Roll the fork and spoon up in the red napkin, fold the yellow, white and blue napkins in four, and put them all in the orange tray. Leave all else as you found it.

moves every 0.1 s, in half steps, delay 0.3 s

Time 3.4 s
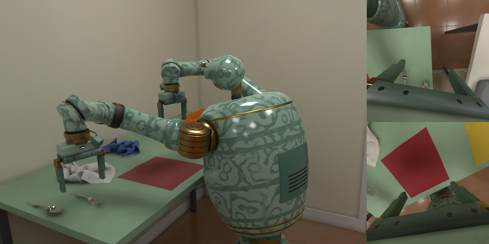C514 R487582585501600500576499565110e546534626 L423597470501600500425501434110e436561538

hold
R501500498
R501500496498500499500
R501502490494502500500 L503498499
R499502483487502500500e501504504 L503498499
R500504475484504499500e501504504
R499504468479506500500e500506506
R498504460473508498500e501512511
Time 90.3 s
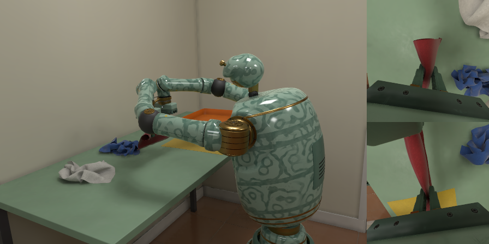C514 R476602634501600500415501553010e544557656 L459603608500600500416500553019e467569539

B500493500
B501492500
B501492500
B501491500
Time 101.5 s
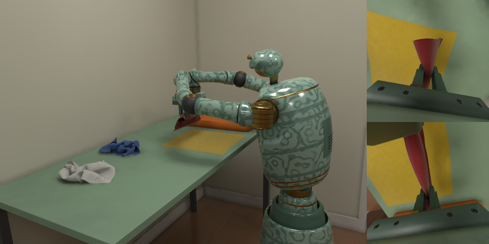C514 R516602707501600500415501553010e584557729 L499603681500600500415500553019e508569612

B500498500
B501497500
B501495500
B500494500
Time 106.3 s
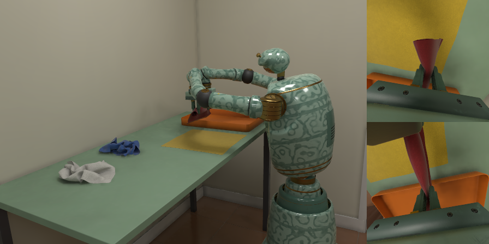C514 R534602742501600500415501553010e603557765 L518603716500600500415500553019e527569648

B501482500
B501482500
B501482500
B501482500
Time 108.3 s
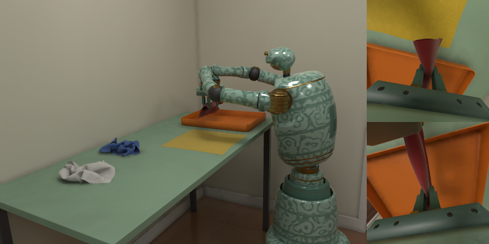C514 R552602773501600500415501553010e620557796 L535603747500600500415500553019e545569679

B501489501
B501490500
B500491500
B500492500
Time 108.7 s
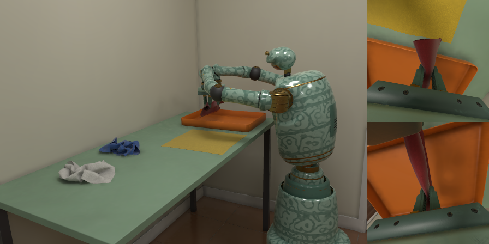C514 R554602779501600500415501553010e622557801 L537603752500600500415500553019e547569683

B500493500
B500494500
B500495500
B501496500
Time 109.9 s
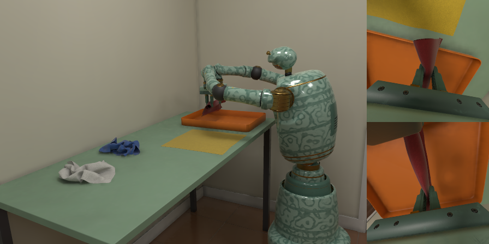C514 R557602783501600500415501553010e625557806 L540603757500600500415500553019e549569688

hold
hold
hold
R510506520501502503500 L510504520501500503500
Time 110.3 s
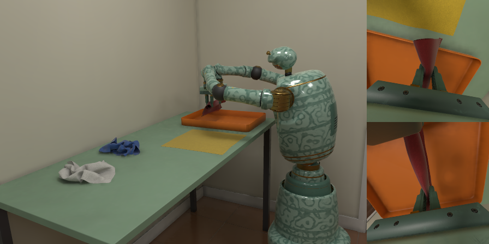C514 R557602783501600500415501553010e625557806 L540603757500600500415500553019e549569688

R518512543505502506500 L518512541503500505500
R522518555504502508500 L523518553504500508500
R519520552504502508500 L520518550506500508500
R515520545505502506500 L515518545506500508500
R512520542505500506500 L510520541504500508500
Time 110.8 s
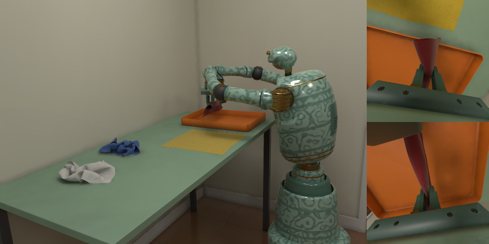C514 R560605791497600502415497553010e630559811 L543605764497600501415497553019e552570694

R507522538504500508500 L507522538504500508500
R502522532504502508500 L502522532504500508500
R499522525505502506500 L499522523506500506500
R495522517506502506500 L495522517506500508500
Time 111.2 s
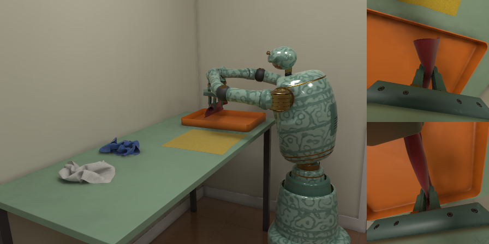C514 R562609799492600504415491552009e635564817 L545610773492600504416491553019e557573701

R488524513507502511500 L488526513507500511500
R484526512508502513500 L484526512507500513500
R482528511508500513500 L482528511508500513500
R482528511508500513500 L482528511508500513500
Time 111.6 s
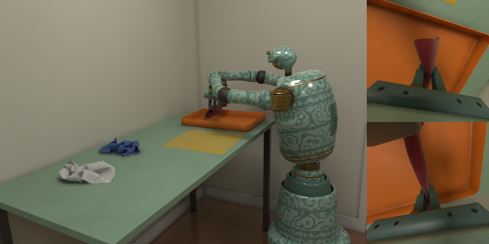C514 R560615804487599508416484553010e637568819 L544615778487599508416484553019e558577703

R479528512508502515500 L480530510510500514500
R479526512508502515500 L479526512510500514500
R479524512508500513500 L479524512508500513500
R479522512508500513500 L479522512507500513500
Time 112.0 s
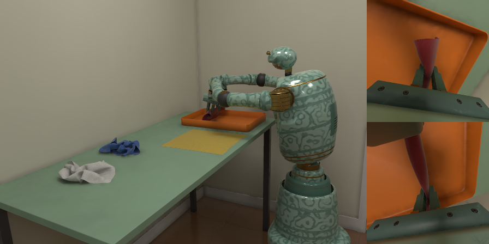C514 R555622807476596515419472551010e638573820 L539622781476596515419472551019e557582701

R479520514508502513500 L479520512508500513500
R479518514508502513500 L477520514508498513500
R479516514508500513500 L477516514509500511500
R476514516508500513500 L477514514507500511500
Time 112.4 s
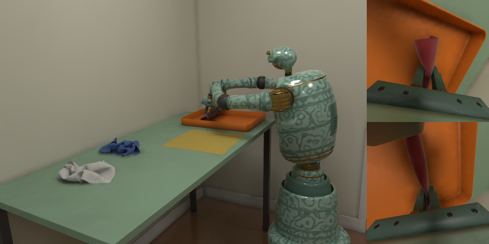C514 R551626810469593520421463549009e638577821 L535626783469593520422463550019e557586701

R476510516507502511500 L475510513507500511500
R476506516505502510500 L474506515505498510500
R474504515505500510500 L472504514505498510500
R476506517506500508500 L474502515506500508500
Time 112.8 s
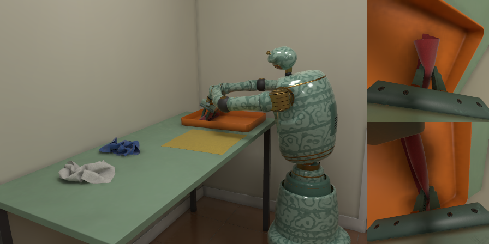C514 R546629813461589525425454547009e637581820 L530630787462589525425454547019e558589701

R476504516504502508500 L475502513506500508500
R479502514504502508500 L477502512506500508500
R484502512504500508500 L482502511504500508500
R486502510504500508500 L485504508505500506500
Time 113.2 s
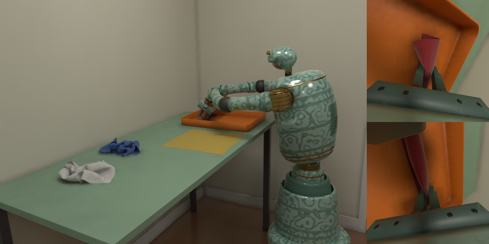C514 R541631816456585528428448545009e635583819 L524631790456585528428448545019e560589703

R489504509 L487504507503498505500
R489504507503502503500 L488506505503498503500
hold
hold
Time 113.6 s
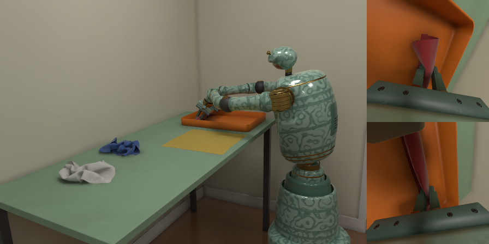C514 R537631818452582530430443544009e635584818 L521631792452582531430443544019e561589704

R500504500500500500497
hold
hold
L498508499498498499507
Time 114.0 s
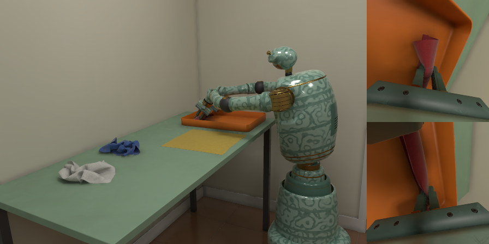C514 R537631819451581531431442544007e634585817 L520631793451581532431442543019e561589704

hold
hold
hold
hold
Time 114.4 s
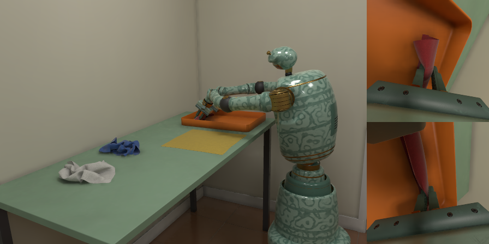C514 R537631819451581531431442543007e634585818 L520631793451582531431442544019e561589705

hold
hold
hold
hold
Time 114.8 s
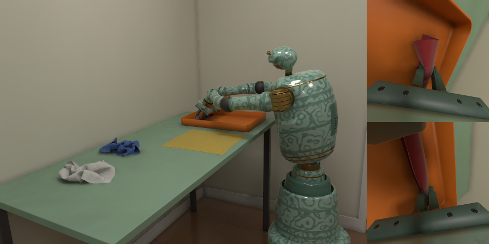C514 R537631819451581532431442543007e634585818 L520631793451581531431442543019e561589705

hold
hold
hold
R500504500
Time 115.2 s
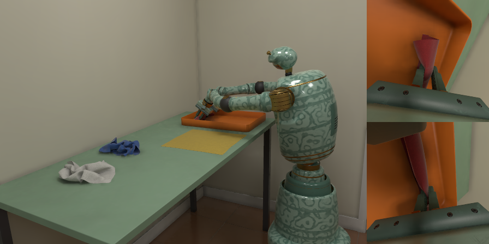C514 R537631819451581532431442543007e634585818 L520631793451581531431442543018e561589705

L499506497501500498500
hold
hold
hold
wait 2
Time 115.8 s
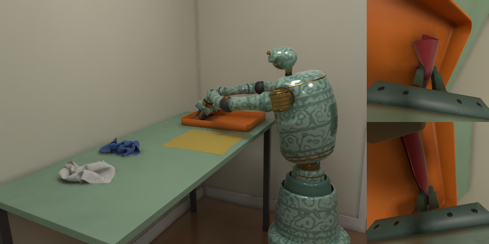C514 R537631819451581531431442543007e634585818 L520631793451581532431442544018e561589704

hold
hold
hold
hold
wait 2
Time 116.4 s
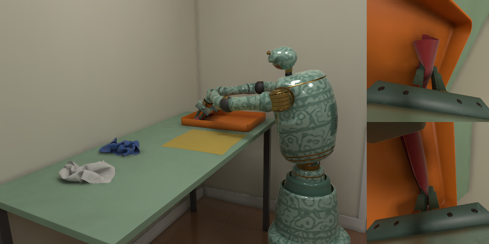C514 R537631819451581531431442543007e634585818 L520631793451581532431442544018e561589704

hold
hold
hold
hold
hold
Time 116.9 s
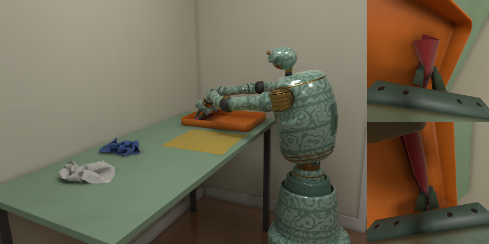C514 R537631819451581531431442543007e634585818 L520631793451581532431442544018e561589704

hold
hold
hold
hold
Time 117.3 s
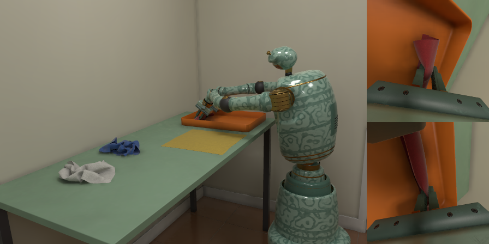C514 R537631819451581531431442543007e634585818 L520631793451581532431442544018e561589704

hold
hold
hold
hold
hold
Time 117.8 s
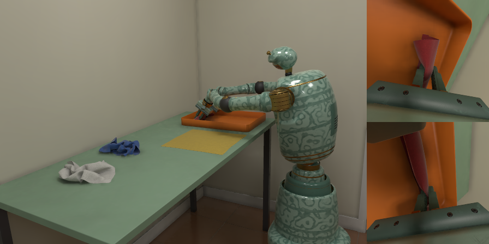C514 R537631819451581531431442543007e634585818 L520631793451581532431442544018e561589704

hold
hold
hold
hold
hold
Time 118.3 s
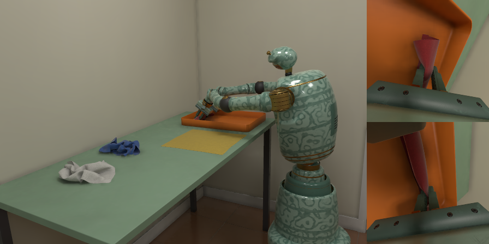C514 R537631819451581531431442543007e634585818 L520631793451581532431442544018e561589704

hold
hold
hold
hold
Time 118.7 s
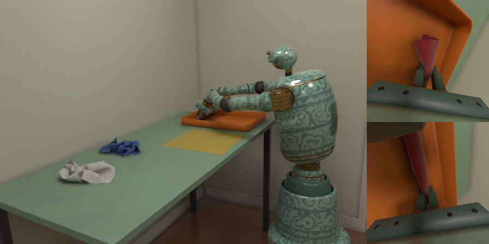C514 R537631819451581531431442543007e634585818 L520631793451581532431442544018e561589704

hold
hold
hold
hold
